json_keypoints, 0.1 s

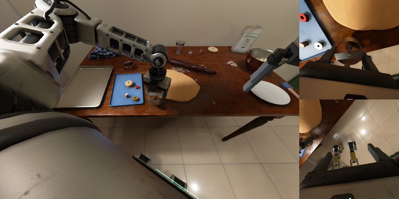R 378 -141 1054, 0 0 -100, 0 -100 0, 110. L 406 178 836, 0 0 -100, 2 -100 0, 77. Head 30 52. Camera 105 38 1223, 53 31 -78, 51 -86 0
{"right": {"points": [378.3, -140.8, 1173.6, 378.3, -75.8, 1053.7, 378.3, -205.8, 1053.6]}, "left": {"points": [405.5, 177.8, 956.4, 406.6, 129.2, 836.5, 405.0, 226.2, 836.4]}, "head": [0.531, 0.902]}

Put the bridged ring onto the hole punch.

{"right": {"points": [378.4, -140.8, 1173.6, 378.3, -75.7, 1053.6, 378.3, -205.7, 1053.5]}, "left": {"points": [406.0, 178.3, 951.4, 407.1, 134.6, 831.5, 405.6, 221.7, 831.4]}, "head": [0.528, 0.902]}
